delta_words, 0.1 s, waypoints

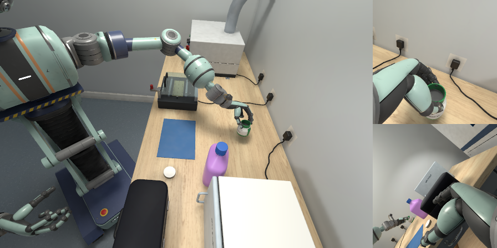R -370 568 171, 65 1 76, 76 0 -65, 82, tips 15 0 126, 23 95 127, 6 100 126, -10 40 65. L 321 591 548, 39 71 -59, -83 0 -55, 38, tips 12 -20 124, 23 -71 125, 6 -75 126, -10 -43 56. Camera 697, 4 74 67, 100 -5 0

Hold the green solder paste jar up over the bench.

R right 0 tipaway 0 close 8t500511501i500499500m500493500r500500498 L left 46 up 21 near 11 cw 8 close 15t507455481i498523492m499525491r500500500
